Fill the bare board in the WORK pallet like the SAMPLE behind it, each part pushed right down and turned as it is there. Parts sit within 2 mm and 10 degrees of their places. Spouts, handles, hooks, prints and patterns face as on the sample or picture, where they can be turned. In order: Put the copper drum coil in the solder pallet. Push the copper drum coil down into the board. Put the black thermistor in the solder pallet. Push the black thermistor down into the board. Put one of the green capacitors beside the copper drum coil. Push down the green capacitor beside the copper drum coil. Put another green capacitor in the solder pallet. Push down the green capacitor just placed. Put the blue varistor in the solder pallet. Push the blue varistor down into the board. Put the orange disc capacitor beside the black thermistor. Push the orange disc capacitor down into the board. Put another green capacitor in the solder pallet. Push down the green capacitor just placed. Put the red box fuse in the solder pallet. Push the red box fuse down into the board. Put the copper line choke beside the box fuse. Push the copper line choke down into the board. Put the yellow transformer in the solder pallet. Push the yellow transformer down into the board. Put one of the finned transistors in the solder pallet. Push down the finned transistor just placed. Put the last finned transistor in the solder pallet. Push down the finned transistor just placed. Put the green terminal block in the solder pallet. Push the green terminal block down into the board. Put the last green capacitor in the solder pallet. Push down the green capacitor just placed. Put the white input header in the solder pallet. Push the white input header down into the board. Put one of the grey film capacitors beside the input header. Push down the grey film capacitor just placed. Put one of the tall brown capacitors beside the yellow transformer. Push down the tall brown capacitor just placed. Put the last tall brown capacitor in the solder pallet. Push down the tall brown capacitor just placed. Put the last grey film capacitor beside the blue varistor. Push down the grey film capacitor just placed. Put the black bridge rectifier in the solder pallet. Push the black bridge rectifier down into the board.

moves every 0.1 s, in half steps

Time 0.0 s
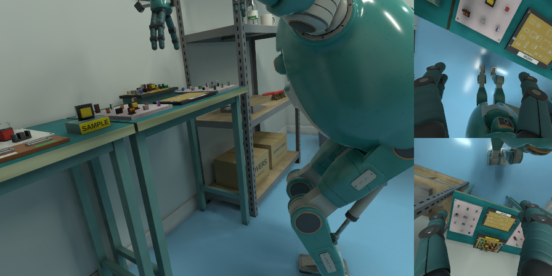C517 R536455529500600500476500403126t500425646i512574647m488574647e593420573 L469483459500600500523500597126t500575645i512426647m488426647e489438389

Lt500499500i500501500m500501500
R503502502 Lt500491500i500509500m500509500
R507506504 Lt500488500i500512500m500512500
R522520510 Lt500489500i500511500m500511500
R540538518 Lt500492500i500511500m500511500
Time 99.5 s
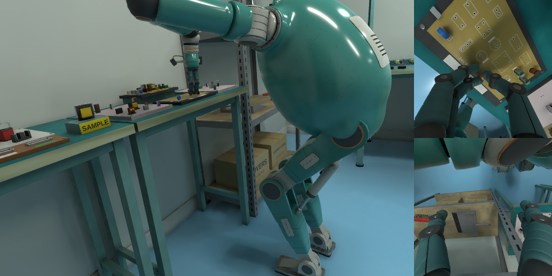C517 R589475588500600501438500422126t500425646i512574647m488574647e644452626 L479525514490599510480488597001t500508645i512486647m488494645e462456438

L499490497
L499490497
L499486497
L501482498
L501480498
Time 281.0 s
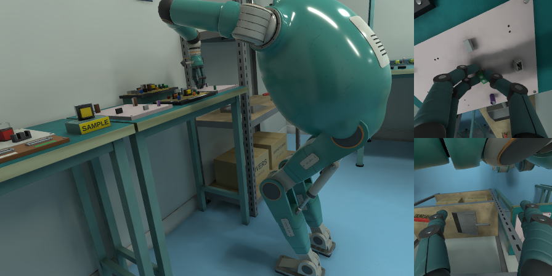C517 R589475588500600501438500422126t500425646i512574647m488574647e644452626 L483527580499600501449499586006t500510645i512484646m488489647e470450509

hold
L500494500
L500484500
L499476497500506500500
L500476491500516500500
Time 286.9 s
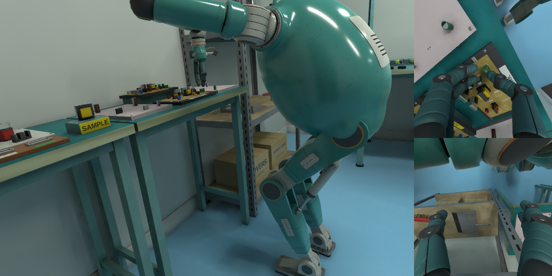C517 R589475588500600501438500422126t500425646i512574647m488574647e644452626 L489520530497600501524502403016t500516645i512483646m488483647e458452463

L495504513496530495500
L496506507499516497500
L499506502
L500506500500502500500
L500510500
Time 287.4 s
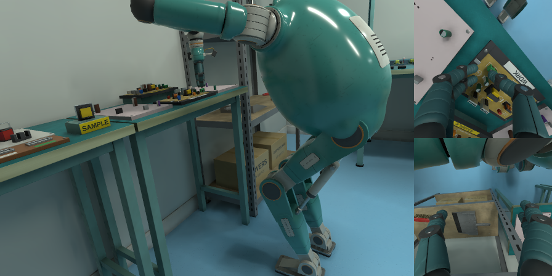C517 R589475588500600501438500422126t500425646i512574647m488574647e644452626 L488521532500600500509500400017t500517645i512483646m488483647e457454465

L500512500
L501512498
L502514497t500501501
L500518496t500502501
L499520497t500503502
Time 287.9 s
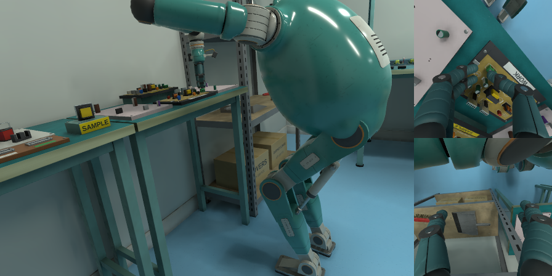C517 R589475588500600501438500422126t500425646i512574647m488574647e644452626 L488522531500600500508500400015t500515644i512483646m488483647e457454465

L499520497t500504502
Lt500505503
Lt500506503
Lt500507504
Lt500508504
L500514500t500508505
L500508500t500509505
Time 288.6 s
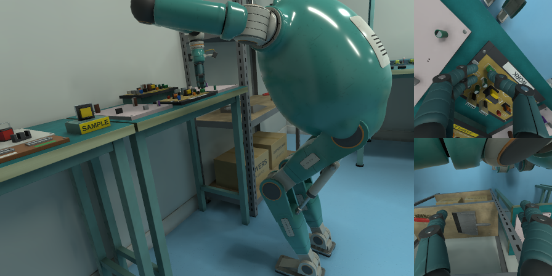C517 R589475588500600501438500422126t500425646i512574647m488574647e644452626 L488523531500600499508499400018t500519646i512483646m488483647e457455465

L500496500
L499482497
L498474499t500498499
L500472500t500495497e506480494
L500478500
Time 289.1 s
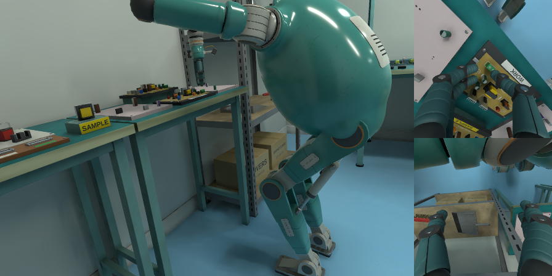C517 R589475588500600501438500422126t500425646i512574647m488574647e644452626 L488518531500600500509500400021t500521647i512483646m488483647e458452463

L500486500
L500492500
hold
hold
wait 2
L500498500
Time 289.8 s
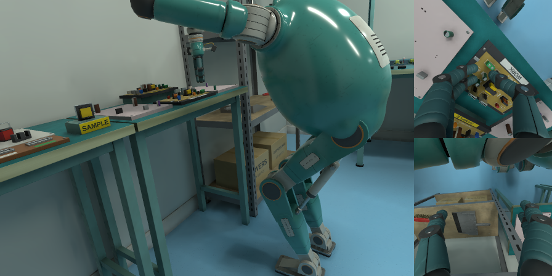C517 R589475588500600501438500422126t500425646i512574647m488574647e644452626 L488516531500600500509500400018t500518646i512483646m488483647e458451463

L500494500500502500500
L502494501500510500500
L504498500500520500500
L505510498500528500500
L505522498500532500500
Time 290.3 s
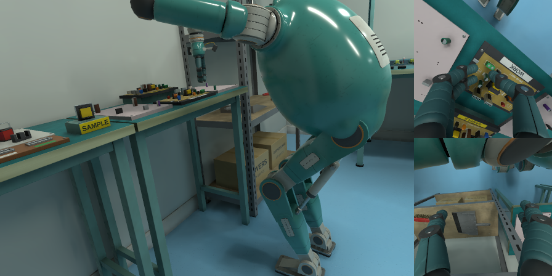C517 R589475588500600501438500422126t500425646i512574647m488574647e644452626 L489517531500600500492500400018t500518645i512483646m488483647e458452463

L504528500500524500500
L503530499500514500500
L501524498
L500518500
L499514502
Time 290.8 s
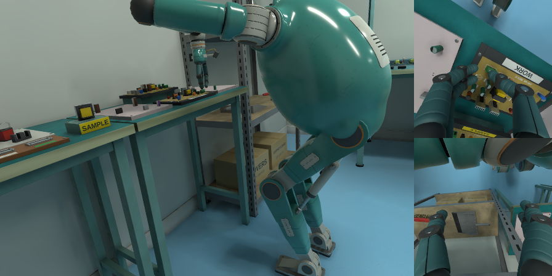C517 R589475588500600501438500422126t500425646i512574647m488574647e644452626 L490523531499600500483500401018t500518645i512483646m488483647e457455465

L499512502
L500512500
L500514500
hold
hold
L500500500t500501501i500501500m500502500
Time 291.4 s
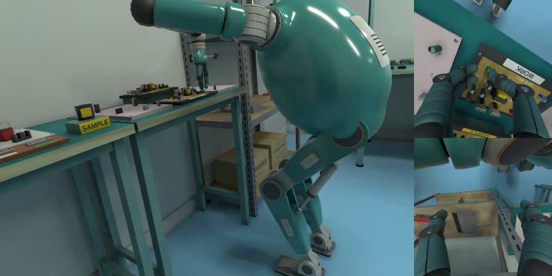C517 R589475588500600501438500422126t500425646i512574647m488574647e644452626 L489524531499600499483499401017t500517644i512483646m488483647e456456465

L503490504t500497500i500503499m500504499e503488499
L510482515500496500500t500494498i500506498m500507498
L523480529500492500500t500500501i500499500m500499500
L538488551500486500500
L550494567502482501500
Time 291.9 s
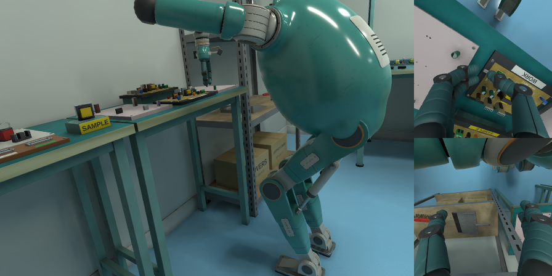C517 R589475588500600501438500422126t500425646i512574647m488574647e644451626 L496520539499600499491499400014t500516645i512485646m488485646e457453473

L552498568500482500500e514492586
L544500557501486498500t500501500e519490572
L530504537501490498500
L517508519
L505508507502498501500
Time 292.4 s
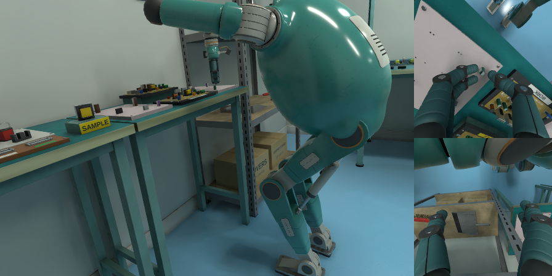C517 R589475588500600501438500422126t500425646i512574647m488574647e644451626 L504521550500600499500499400016t500517646i512484646m488484646e461452490

hold
L500502500500500500500
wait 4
L498506499
L498514499
L500518500
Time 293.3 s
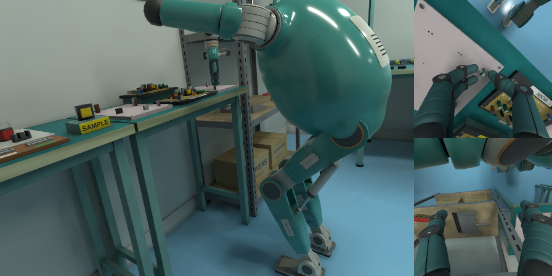C517 R589475588500600501438500422126t500425646i512574647m488574647e644452626 L504523550499600500501500400017t500517646i512484646m488484646e461453491

L500518500
L500514500
L500510500
L500506500
hold
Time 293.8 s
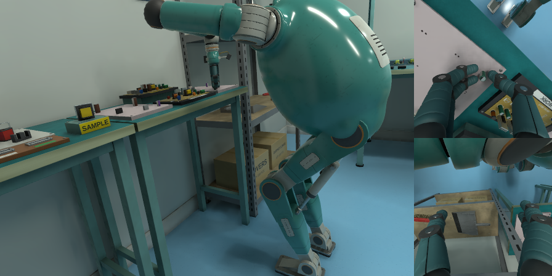C517 R589475588500600501438500422126t500425646i512574647m488574647e644452626 L504526550499600500500500400017t500517646i512484646m488484646e460455491

hold
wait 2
Lt500493500m500506500
hold
Lm500506500
Lm500507499
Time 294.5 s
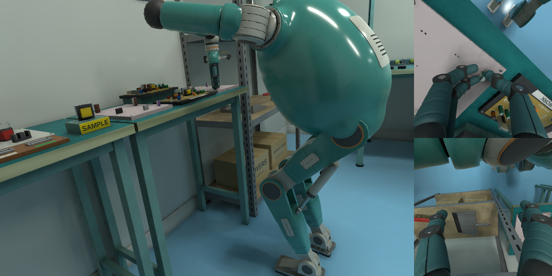C517 R589475588500600501438500422126t500425646i512574647m488574647e644452626 L504526550499600500500500400009t500512646i512484646m488488647e460455491

Lt500497499m500508498
hold
Lt500495498
Lt500494497
Lt500493497
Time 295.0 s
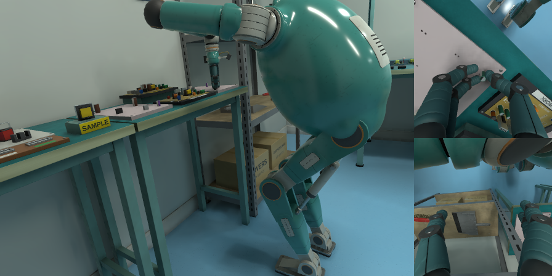C517 R589475588500600501438500422126t500425646i512574647m488574647e644452626 L504526550499600500500500400008t500512646i512484646m488490647e460455491

Lt500492496
hold
hold
L500492500
L499482497
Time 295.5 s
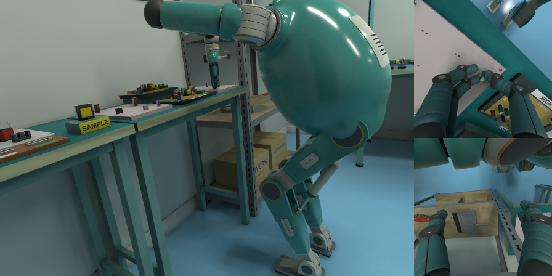C517 R589475588500600501438500422126t500425646i512574647m488574647e644452626 L504525550499600500501500400007t500510645i512484646m488488647e460455491

L494472494500502500500
L485470485502504501500
L462476465503506502500
L441486446505508503500e483496411
L430496436505510503500e487498396
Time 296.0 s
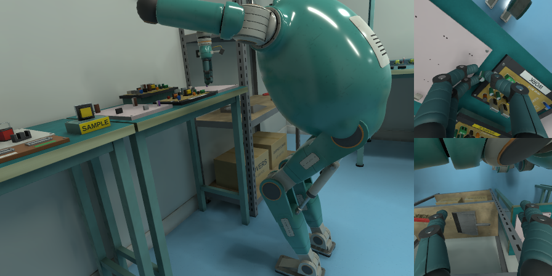C517 R589476588500600500438500422126t500425646i512574647m488574647e644452626 L494519541498600503495503400007t500510645i512484646m488488648e458453478

L434504438505510503500
L454510456503508504500
L476514477501504503500
L490514492
L497512498
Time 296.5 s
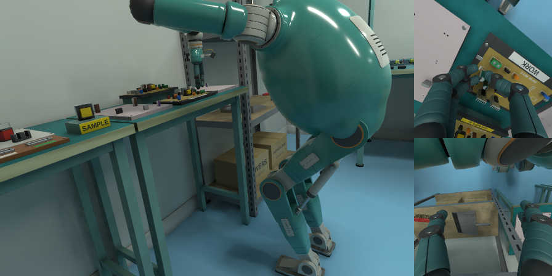C517 R589475588500600500438500422126t500425646i512574647m488574647e644452626 L486522533496600505490505401007t500510645i512484646m488488648e457455463

hold
hold
hold
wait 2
L502504501503500502500
L502508501
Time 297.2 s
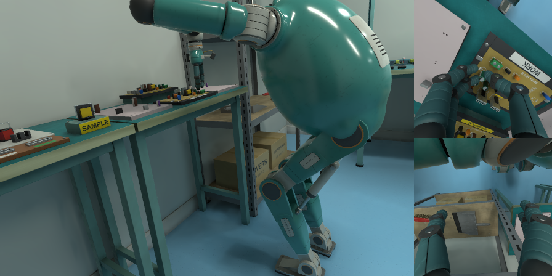C517 R589475588500600501438500422126t500425646i512574647m488574647e644452626 L486523533496600506491506401007t500510645i512484646m488488648e457455463

L500506500503500499500
hold
hold
hold
L500506500
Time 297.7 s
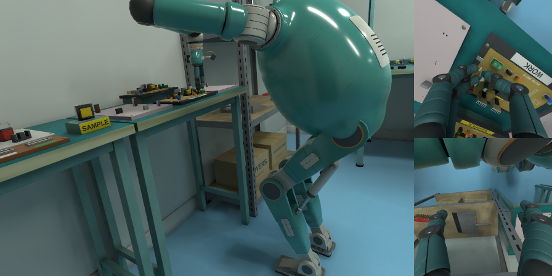C517 R589475588500600501438500422126t500425646i512574647m488574647e644452626 L486524533496600507491507401007t500510645i512484646m488488648e457455462

L500510500
L500510500
L500506500500498500500
L502504501500490500500
L502504501500484500500
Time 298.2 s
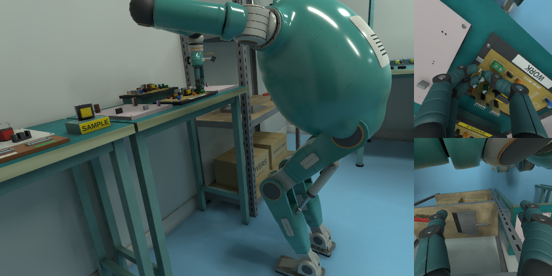C517 R589475588500600501438500422126t500425646i512574647m488574647e644452626 L486525533496600507495507400006t500509644i512484646m488488648e456456462

L500502500500488500500
L500502500
hold
hold
Lt500501501m500504499
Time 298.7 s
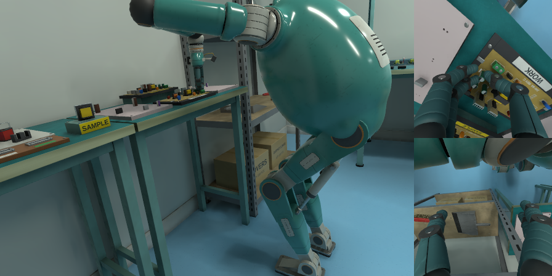C517 R589475588500600501438500422126t500425646i512574647m488574647e644452626 L486526534495600507499507400006t500509644i512484646m488488648e456456463

L500500500t500501500m500501500
Lt500501500i500498500m500498500
Lt500501499
Li500501500m500498500
Li500504500
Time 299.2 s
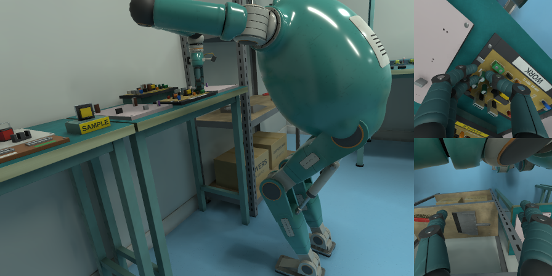C517 R589475588500600501438500422126t500425646i512574647m488574647e644452626 L486526533495600507499507400010t500512644i512483646m488486648e456456463

L500496500
L500492500t500502500m500497499
L499484502t500503501i500501500m500498499
L500476504498502499500t500503501i500499500m500499499
L499476511495506497500
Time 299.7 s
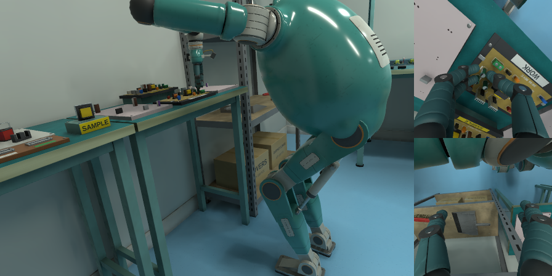C517 R589475588500600501438500422126t500425646i512574647m488574647e644452626 L486522534496600506498506400013t500515645i512486646m488484647e457455463

L496482520491510495500m500501500e502490529
L495492522491512495500e502494533
L495500518493508496500t500501500e502496529
L497506510495504497500e499504518
L498506503
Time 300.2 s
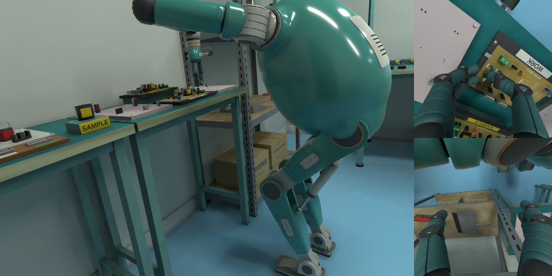C517 R589475588500600501438500422126t500425646i512574647m488574647e644451626 L485521538500600500491500400014t500516645i512485646m488485647e457454469

L500506500
L500508500
L501510498
L500510496
L500512496
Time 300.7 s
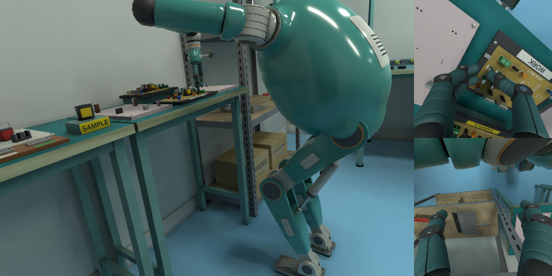C517 R589475588500600501438500422126t500425646i512574647m488574647e644452626 L485522538500600500491500400013t500515644i512485646m488485647e457455469

L500510496t500501501
L502510497
L501510498500500500500t500503502
hold
Lt500504503
Lt500505503
L500506500t500506503
L500498500
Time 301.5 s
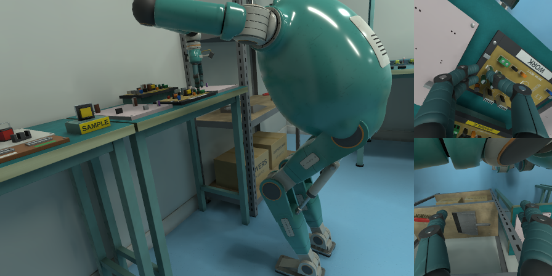C517 R589475588500600501438500422126t500425646i512574647m488574647e644452626 L485522538499600500491500400012t500514645i512485646m488485647e457455469

L499492511500496500500
L492490530500490500500t500505502
L487492561500482500500t500500499
L480496590500472500500t500497499e509498574
L476498608502466501500t500497498e517498592
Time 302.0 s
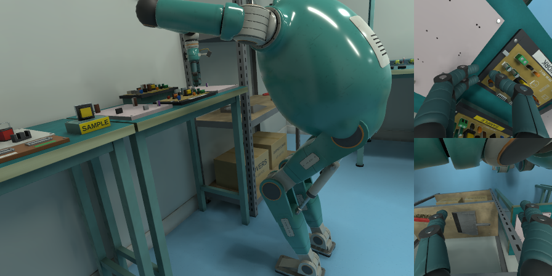C517 R589475588500600501438500422126t500425646i512574647m488574647e644452626 L482521550500600499504499400016t500519647i512485646m488485647e458455480

L474500616502464501500t500498499
L473500618500464500500
L472500620500462500500
L476502613502466501500
L479504600502470501500
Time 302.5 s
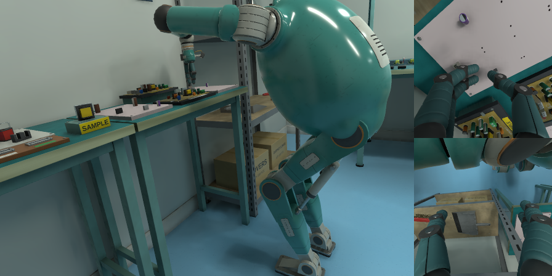C517 R589475588500600501438500422126t500425646i512574647m488574647e644451626 L475521581500600499537499407015t500517646i512485646m488485647e467458507

L484504574502476501500
L490508543502486501500
L494510519502494501500
L497510505
hold
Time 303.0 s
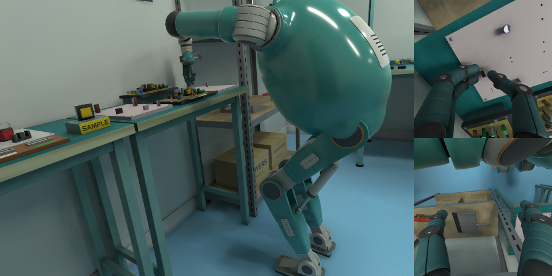C517 R589475588500600501438500422126t500425646i512574647m488574647e644452626 L472522592500600499548499412015t500517646i512485646m488485647e473462518

L500502500
hold
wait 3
L500506500
L498512499
L498518499
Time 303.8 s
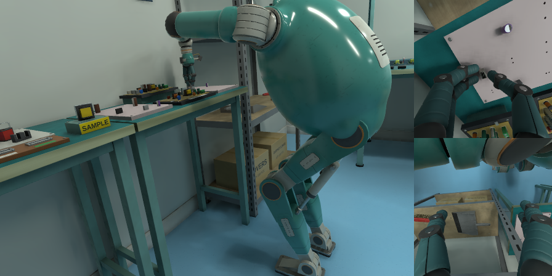C517 R589475588500600501438500422126t500425646i512574647m488574647e644452626 L472524592500600500547500412015t500517646i512485646m488485647e473463517

L498518499
L500514500
L500510500
L500506500
hold
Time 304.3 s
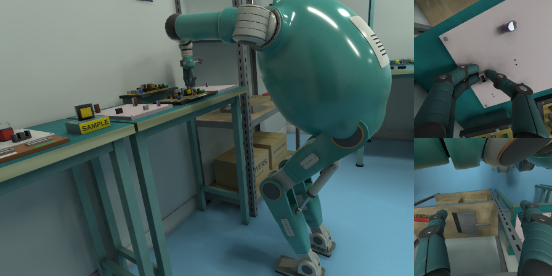C517 R589475588500600501438500422126t500425646i512574647m488574647e644452626 L472527592500600499547500412015t500517646i512485646m488485647e473464517

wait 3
Lt500492500m500508498
hold
Lt500494500m500508498
Lt500496499m500508498
Lt500495499
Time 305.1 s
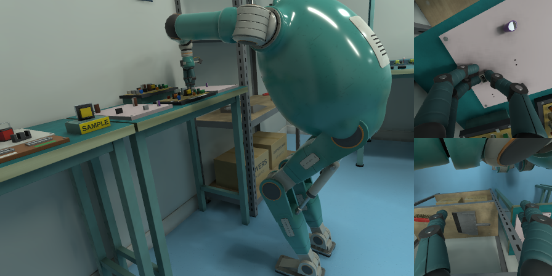C517 R589475588500600501438500422126t500425646i512574647m488574647e644452626 L472527592500600499547500412006t500511646i512485646m488490646e473464517

Lt500493498m500509497
Lt500491497m500510496
Lt500490496
Lt500490495
hold
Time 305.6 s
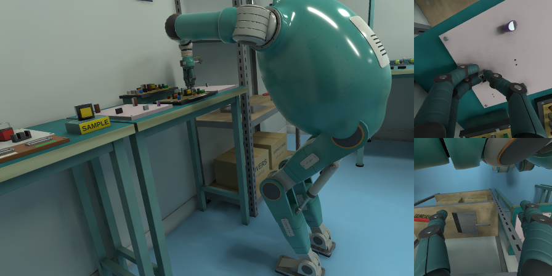C517 R589475588500600501438500422126t500425646i512574647m488574647e644452626 L472527592500600500547500412004t500509646i512485646m488491646e473464517

hold
L500490500
L501478498
L498466495502494501500
L495458484500484500500
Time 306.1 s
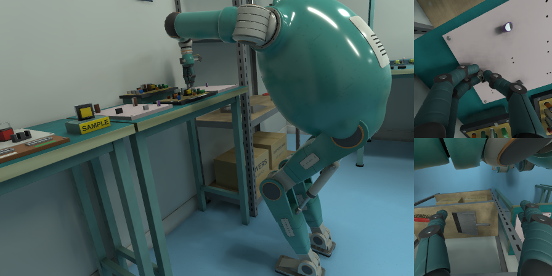C517 R589475588500600501438500422126t500425646i512574647m488574647e644452626 L472523591500600500549500413004t500508645i512485646m488490647e472462517

L490458460500460500500e481462464
L482466437500436500500
L476480416500414500500
L471494404500402500500
L470498398500396500500
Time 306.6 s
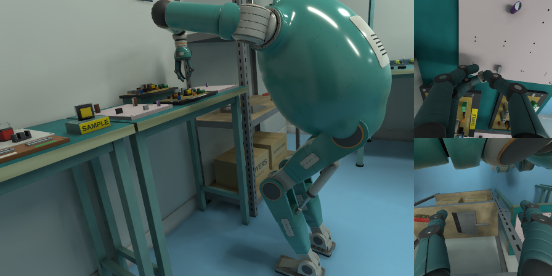C517 R589475588500600500438500422126t500425646i512574647m488574647e644452626 L467516573499600501591501459004t500508645i512485646m488490647e464454498

L471500399500396500500e474476403
L473500400498396499500e482478405
L472500402498396499500e488482406
L470500401498396499500e494484400
L472500402500396500500e499490403
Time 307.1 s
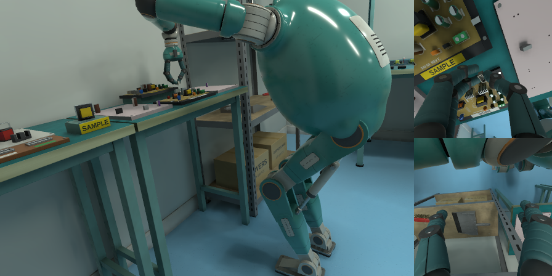C517 R589475588500600500438500422126t500425646i512574647m488574647e644452626 L459516546499600501586500552004t500508645i512485646m488490647e459448472

L473500400500396500500e504494402
L470500401500398500500e511496403
L470500401501396498500e515502408
L471504404499398497500e518508409
L475512413498408499500e520508422
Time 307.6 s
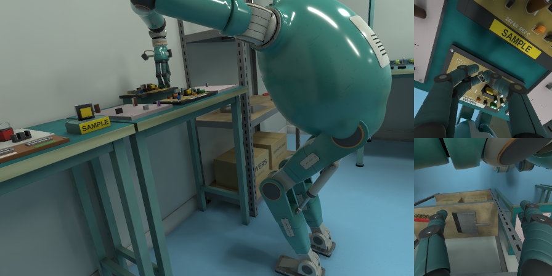C517 R589475588500600500438500422126t500425646i512574647m488574647e644452626 L451516519500600501506499600004t500508645i512485646m488490647e462448445

L479520427498424499500
L487524454500450500500
L493526476500474500500
L496524491500488500500
L499516497
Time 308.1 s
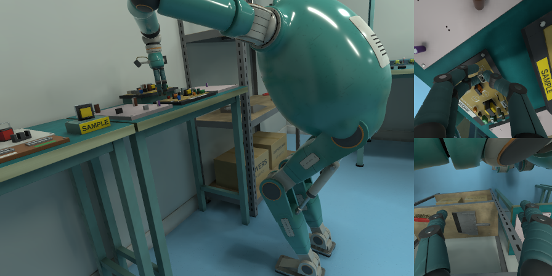C517 R589475588500600501438500422126t500425646i512574647m488574647e644452626 L448523508500600501465499594004t500508645i512485646m488490647e465451435

L500508500
hold
hold
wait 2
L500506500500502500500
L500510500
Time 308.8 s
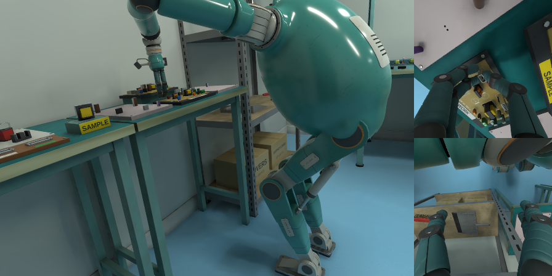C517 R589475588500600501438500422126t500425646i512574647m488574647e644452626 L448524508500600501465499594004t500508645i512485646m488490647e465452435

hold
L500502500502500501500
hold
hold
L500500500503500499500
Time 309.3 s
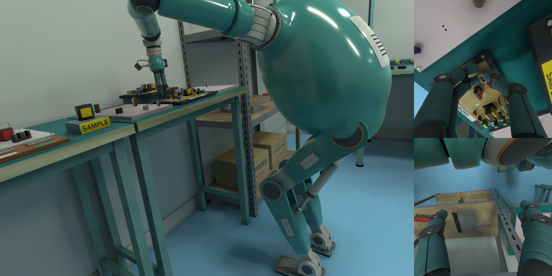C517 R589475588500600501438500422126t500425646i512574647m488574647e644452626 L448525508499600502466498594004t500508645i512485646m488490647e465452435

hold
hold
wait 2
L500502500
L500506500
L500508500
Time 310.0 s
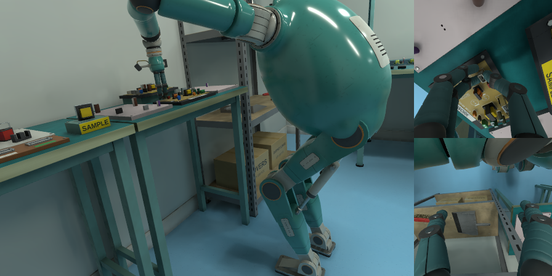C517 R589475588500600501438500422126t500425646i512574647m488574647e644452626 L448526508500600503465497594004t500508645i512485646m488490647e465452434

L500506500501500498500
L500506500501492498500
L501504498500486500500
L503504499500490500500
L500504500500496500500
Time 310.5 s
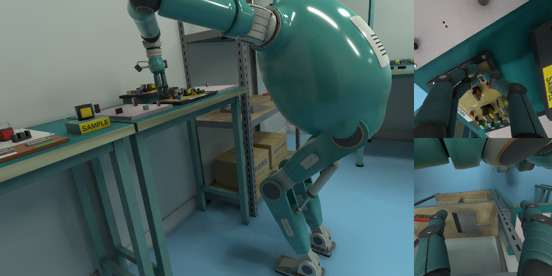C517 R589475588500600501438500422126t500425646i512574647m488574647e644452626 L448526507500600504460496591003t500508645i512485646m488489647e465453434

L500504500
hold
hold
L500502500t500501500m500506498
L500500500t500501500m500501500
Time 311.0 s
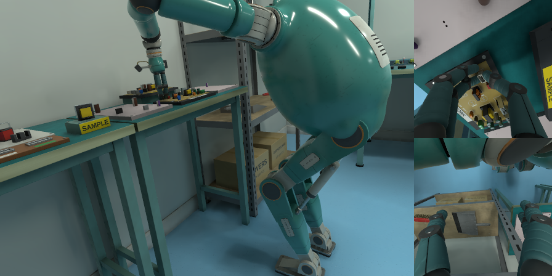C517 R589475588500600501438500422126t500425646i512574647m488574647e644452626 L448526507500600504459496591004t500508645i512485646m488489647e465453434

L500496500t500501500i500498500m500498500
L500492500500502500500t500501500i500497500m500497500
L501482498500514500500t500503500i500495500m500496500
L500476496499530502500i500497500m500496500
L499478493499556502500t500503500i500501500
